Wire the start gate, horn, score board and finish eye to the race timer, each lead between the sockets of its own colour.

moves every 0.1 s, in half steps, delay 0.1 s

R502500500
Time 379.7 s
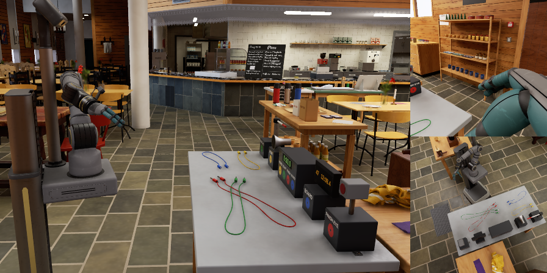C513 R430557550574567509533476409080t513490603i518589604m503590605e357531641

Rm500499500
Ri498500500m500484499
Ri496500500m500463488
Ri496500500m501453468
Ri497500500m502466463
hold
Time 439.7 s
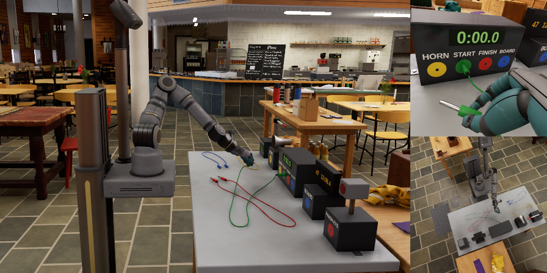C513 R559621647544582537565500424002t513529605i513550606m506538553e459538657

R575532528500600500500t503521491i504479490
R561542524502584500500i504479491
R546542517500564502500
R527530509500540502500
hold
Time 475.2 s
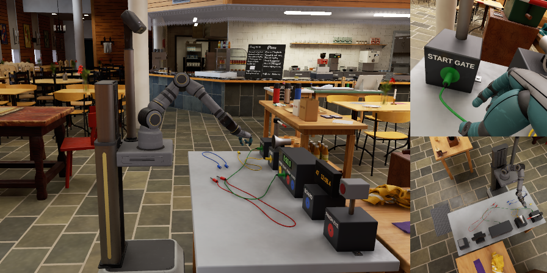C513 R561623740505586551600500492015t513520604i513558606m506537562e474538735

R485524556514438503500
R491516533510462503500
hold
R499502506504492502500
R498502500
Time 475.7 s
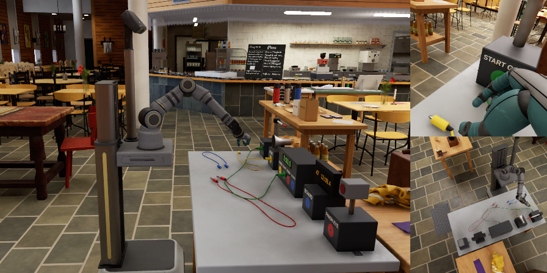C513 R558626749485582555597500525015t513520604i513558606m506537562e479543733

hold
hold
R497502512
R494508525
R490516545
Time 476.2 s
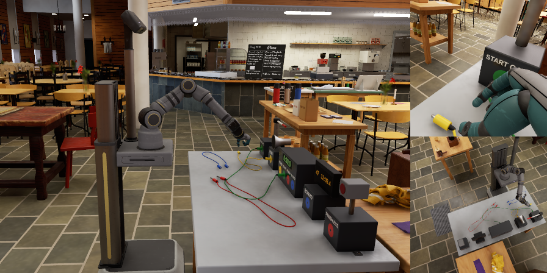C513 R557626750485582555597500526015t513520604i513558606m506537562e479543733

R487528555
R487542551
R489554537
R494558521e514532519
R499552508500500498500
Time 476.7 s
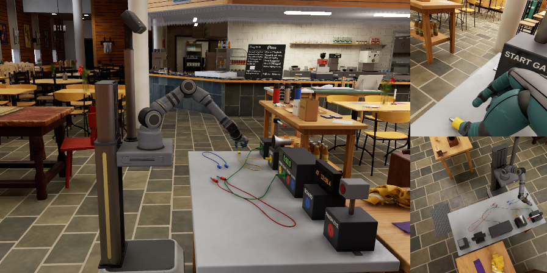C513 R555634759485582555596500526015t513520604i513558606m506537562e480547737

R500540502
R500526500
R500514498
hold
hold
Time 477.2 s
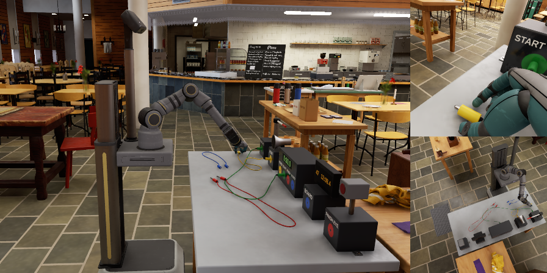C513 R555640760485582555597500526015t513520604i513558606m506537562e482550738

R500502500
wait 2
Rt500504500i500494499
Ri500494500
hold
Rt499504500i500495500
Rt499504500i500494500
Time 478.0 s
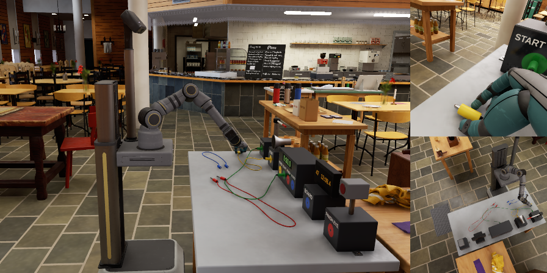C513 R555640760485582555597500526009t513523604i513553606m506537562e482550738

Ri500494500
Rt499504500i501493500
Rt500503499i501494498
Rt500511497i502487495m500500498
Rt501518493i503481491m500500497
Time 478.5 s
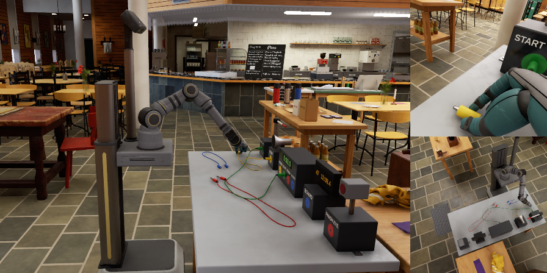C513 R555640760486582555597499526004t513526605i513548606m506537562e482550738

Rt502521492i504481490
Rt502521492i503480491m500500497
hold
Rm500500497
Ri504480491
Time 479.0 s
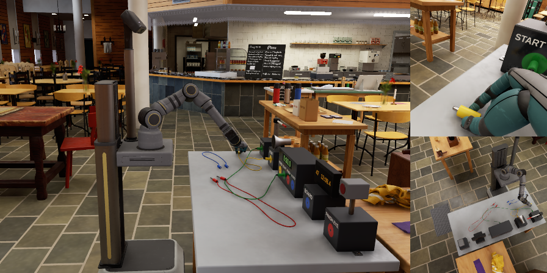C513 R555640760485582555597500526002t513527604i513547606m506537557e482550738

hold
Rm500500498
hold
R500498498
R500494498m500501498
R500486498
R500472500t502515495i503486494
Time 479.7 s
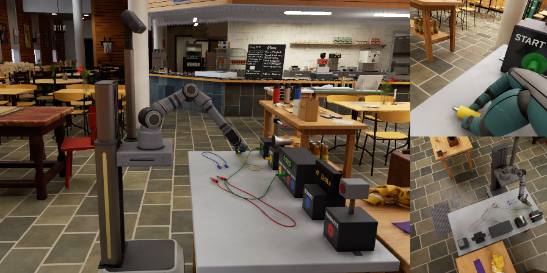C513 R555640760485582555596500526003t513527604i513547606m506538553e482550738

R501458488504506498500t502510498i502491497m500500499
R503444470511514493500
R506440437523526486500t502510497
R511442403534540475500
R514450370539552466500e504478453
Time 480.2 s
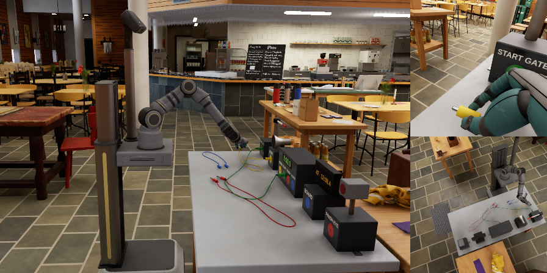C513 R556630753497577564599492515004t513527604i514548606m506538552e479543734

R518458348537562462500e510490455
R519464336531570463500t502512496i501488495e512498461
R520470329523574466500t503514495i502486494e513502465
R520476329514576473500t503516495i502484494e511502471
R522482329506578481500t503518494i502482493e508502477
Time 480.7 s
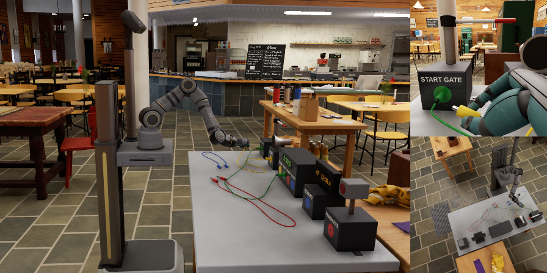C513 R562622723544558568590470467003t514527604i515548606m506538552e481542726

R522488329503580492500t503520493i503480491e504500484
R524494331500584500500t503520492i502479490
R527500333501586512500
R529506335502588522500i504480491
R529512337507588533500e506510503
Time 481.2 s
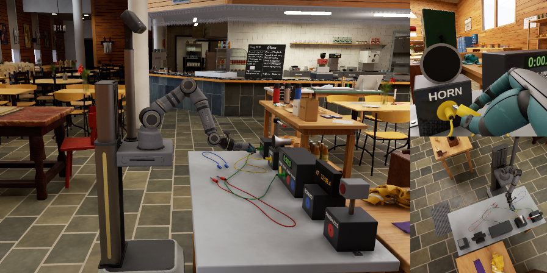C513 R568621688573559534559470425003t515527604i513547606m506538552e482542723

R529518341514586543500e517524506
R532524350521582548500
R534528366527574548500
R542528396526560542500
R552528431521540530500
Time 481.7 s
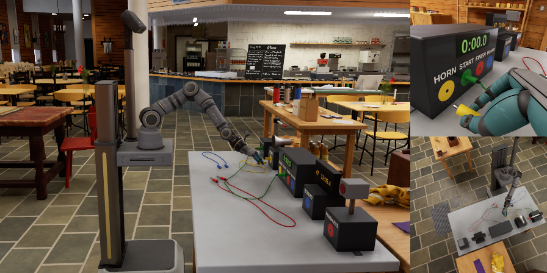C513 R574626658564577505517493402003t515527604i513547606m506538552e487550722

R555524463514524519500
R547520484
R534514495t501520493
R520508500
Rt500517494i503483492
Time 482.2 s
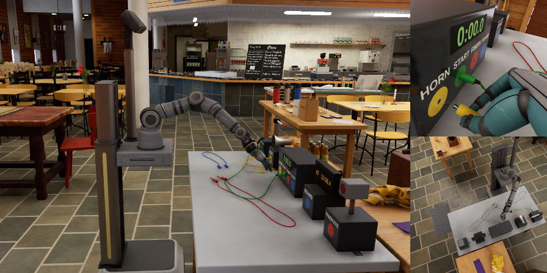C513 R582630653557582504507500400003t515527604i513547606m506538552e493560718

Rt499511497i502489496
Rt499510497i500490496
Rt501510497
Rt502510497
hold
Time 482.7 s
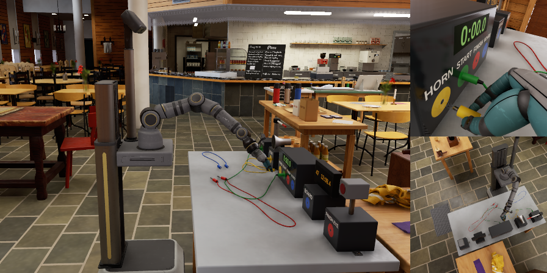C513 R582631653558582504507500400003t513527604i513548606m506538552e493561718

hold
R498498500
hold
hold
hold
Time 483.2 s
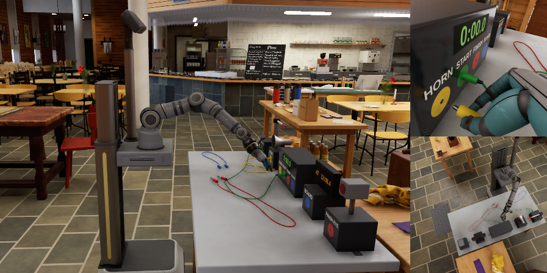C513 R582630654558582504507500400004t514527604i513548606m506538552e493561718

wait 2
R504500498500498500500t501511497i502489496
R510500499i502488496
R516500499500496500500t501512497
R522500498500494500500
R524500500
R522500500
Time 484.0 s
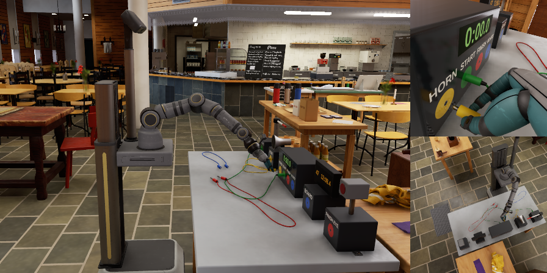C513 R585630654557582505509500400003t514527605i513548606m506538552e493562716

R520500500
R520498500
R516500501
R512500501t501513496i502487495
Rt502515495i503484494
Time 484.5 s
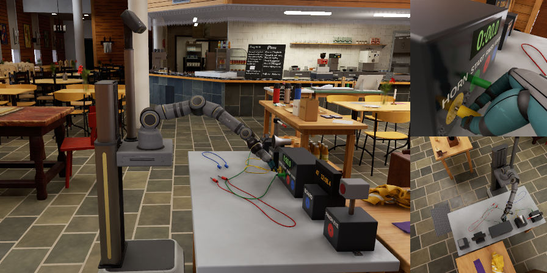C513 R588631653557582506510500400003t513527605i513548606m506538552e494565715

R508500501t503517493i503482492
Rt504520492i504480491
Rt505521492i502477489
Rt506522491i501475487
R504500504500498500500
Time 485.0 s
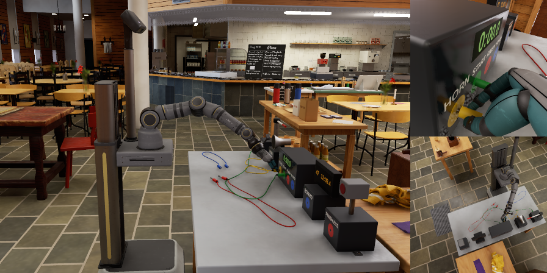C513 R589630653557582505510500400002t511528604i513548606m506538552e495566714

Rt507523490i505476488
hold
hold
R506500503
R508502503
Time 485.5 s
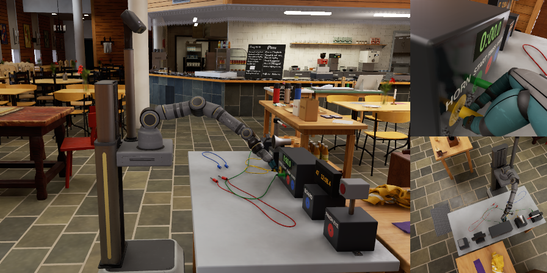C513 R589630653557582506510500401002t512528604i513548606m506538552e494565714

R510502503
hold
hold
hold
hold
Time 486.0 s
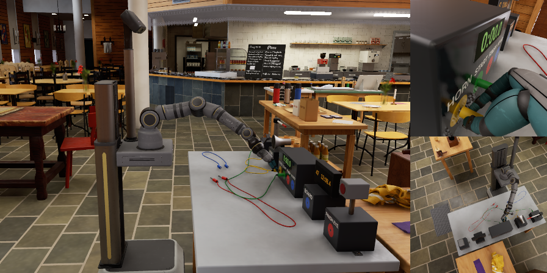C513 R589630653557582506510500401002t512528604i513548606m506538552e495566714

R504500502t504512496i502487495
R502500500t500501500i500499500
Rt500499500i500501500
Rt500499500i500501500
R500502500t501498500i500501500
Rt501498500i500502500
R498500500t501495500i500507499m500499504
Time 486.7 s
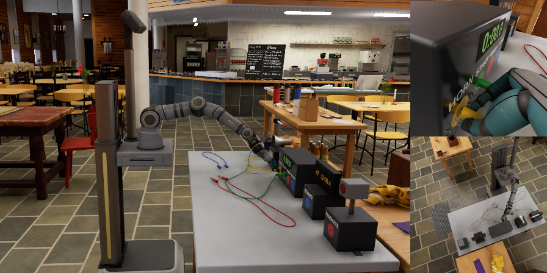C513 R590631654557582506511500401007t512525604i513551606m506538552e495566714

R496500498502500496500t500497500
R490498499502502484500t500499500i499504499m500499506
R482498500503502470500m500500504
R474500500504504457500i500499500m500501503
R470504499506504451500m499501503
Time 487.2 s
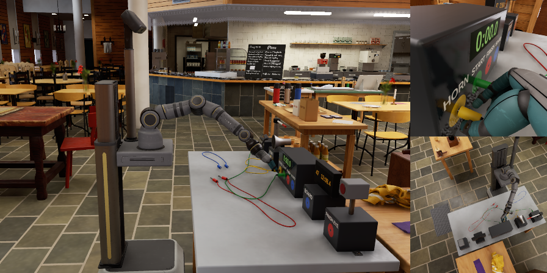C513 R588630654567574507510500400011t512522604i512556605m506537559e494563716

R468510499505504449500
R470514501505504451500
R478512500503502464500m500500501
hold
hold
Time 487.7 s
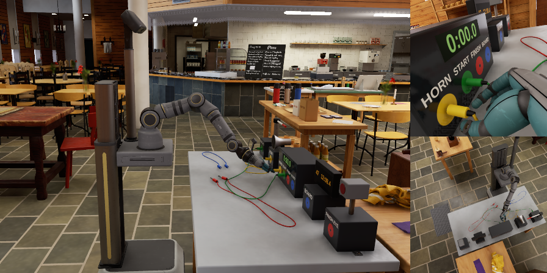C513 R583632653585552507508500400011t512522604i513556605m505537561e493560715

R498500500m500499501
hold
hold
R500502500500502498500t501502500i500498500
R502504500t501505500i500496500
Rt500504500i500496500
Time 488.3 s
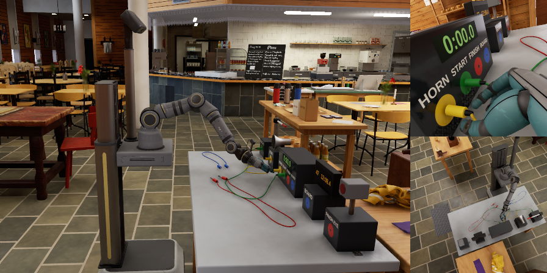C513 R583632654586550506507500400008t513524604i513554605m505536562e493561715

Rt500504500i500495500
Rt500504500i500495500
Rt500504500i500495500
Rt500504500i501495500
Rt500504500i501495500
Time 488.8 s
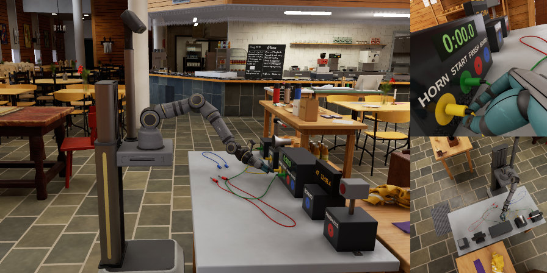C513 R583632654587550506507500400000t513529605i513548606m505536562e493561715

Rt500505500i500500499
Rt500506500i500500499
Rt500507499
Rt500507500
R500498500t500507499
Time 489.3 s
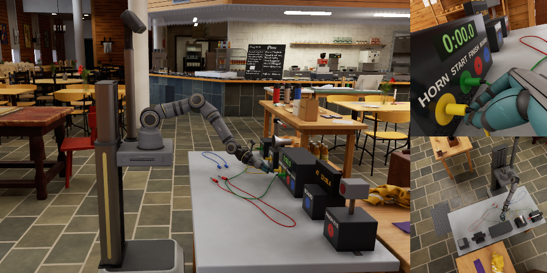C513 R583632654587550506507500400000t512534605i513550606m505536562e493561715

R502496500
R504496500t502512496i502488497m500500499
R506496499t502518493i503481493m500500497
R506498499t503523490i504476490
Rt504524490i505475489m500500497
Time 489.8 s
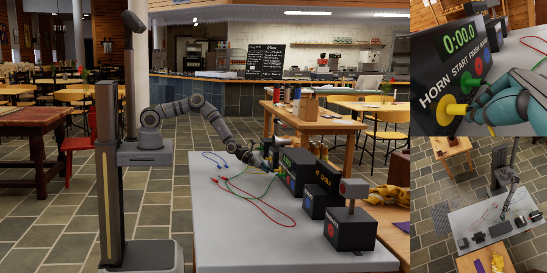C513 R584632654586550506507500400000t512537605i513550606m505537560e493561715

Rm500500497
Rt504523490
Rt504524489i505474488m500500497
hold
Rm500500497
R506498503
R509498505m500500498
R515498509m500501498
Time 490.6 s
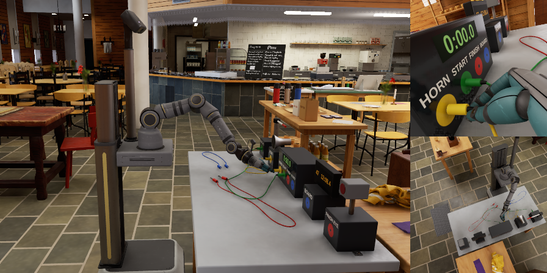C513 R584632654586550506506500400000t511538605i513550606m505537554e493562716

R523500510
R527500512
R531500511t504523490
hold
hold
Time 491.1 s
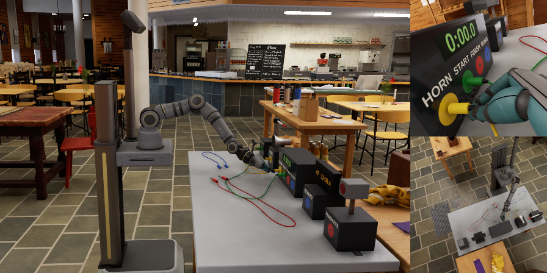C513 R585632654586551505505500400000t510541604i513549606m505538553e494564717

R517496508
R509496507
R501496506
R495496507
R494498505
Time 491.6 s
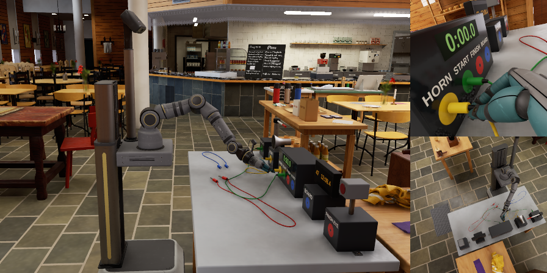C513 R584632654586550505506500400000t512542604i513548606m505538553e493562717

hold
hold
hold
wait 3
R500500502
R504502502
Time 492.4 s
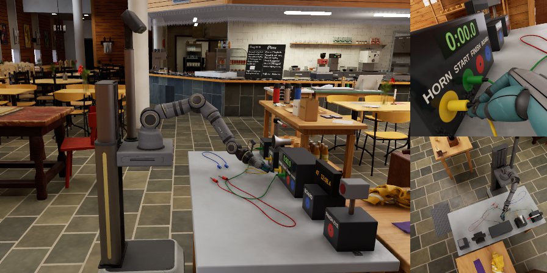C513 R584632655586550506507500400000t513543604i513547606m505538553e493562716

R510502503
R516502504
R525502506
R527500506i504478490
R529500507
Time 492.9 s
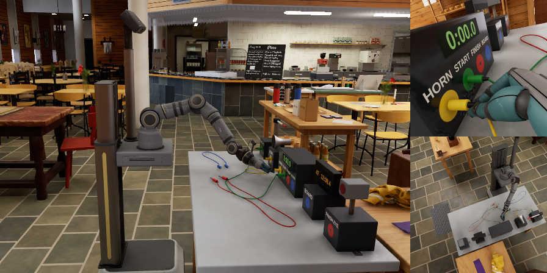C513 R585633655586550505506500400000t512543604i514546605m505538553e494564716

R527500506
hold
R523498508
R519494508i505475488
R517492508
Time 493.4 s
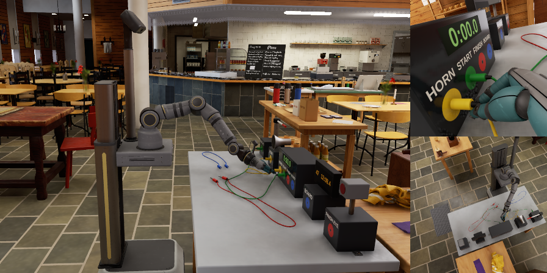C513 R586634655586550505506500400000t509543603i513548606m505539553e494565717

R516490504
R516492502
R518494502
hold
R514494505
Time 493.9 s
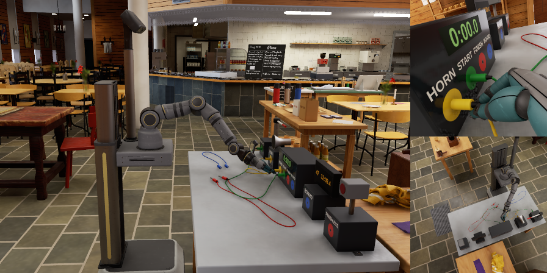C513 R586634655586550505506500400000t509543603i513548606m505539553e494565717

R509494505
R498494504e498494504
R490494503
R484494501
R484496501
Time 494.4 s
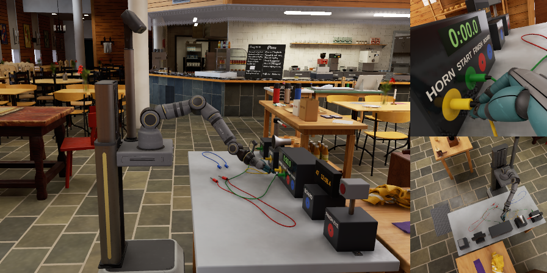C513 R585633655586550506506500400000t510543603i513548606m505539553e494564717

hold
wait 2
R494498499
hold
Ri505475489
R496498498t504510496i503483493m500499502
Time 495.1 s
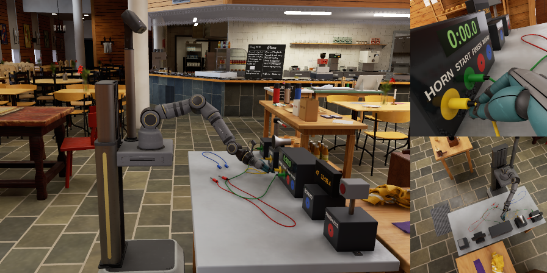C513 R585633655586550506507500400000t510542604i513548606m505538553e494563717

R498500500t503492501i501499498m500499503
Rt502480501i499510499m500499505
Rt502479500i499512500m500499507
R500500500i499511500
R500500500t500493500i500505500m500499503
R498496500t500498500i500501500m500500502
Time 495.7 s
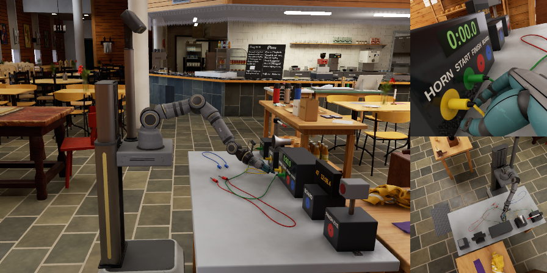C513 R584633655587550506507500400014t513521605i513558605m505537561e494563717

R494488499
R484476498
R472464497
R453452496
R437444496
